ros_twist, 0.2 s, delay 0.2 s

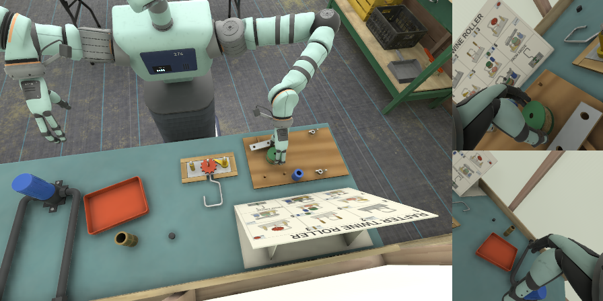R 449 -255 1096, 0 0 -100, 100 0 0, 81, tips 13 -10 103, 18 89 104, 3 90 105. L 506 325 865, 0 0 -100, -100 0 0, 59, tips 13 -3 105, 20 -76 106, 5 -74 105. Base. Camera 821 86 1545, -46 9 -88, 16 99 2

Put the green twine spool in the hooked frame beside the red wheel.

right_twist: {linear: {x: 0.000, y: 0.000, z: 0.000}, angular: {x: 0.00, y: 0.00, z: 0.00}}
right_gripper: {position: 0.081}
right_thumb: {thumb_x: 0.000, thumb_y: 0.000, thumb_z: 0.000}
right_index: {index_x: 0.000, index_y: 0.000, index_z: 0.000}
right_middle: {middle_x: 0.000, middle_y: 0.000, middle_z: 0.000}
left_twist: {linear: {x: 0.000, y: 0.000, z: 0.000}, angular: {x: 0.00, y: 0.00, z: 0.00}}
left_gripper: {position: 0.050}
left_thumb: {thumb_x: 0.000, thumb_y: -0.007, thumb_z: 0.000}
left_index: {index_x: 0.000, index_y: 0.016, index_z: 0.000}
left_middle: {middle_x: 0.000, middle_y: 0.008, middle_z: 0.000}
cmd_vel: {linear: {x: 0.000, y: 0.000}, angular: {z: 0.00}}
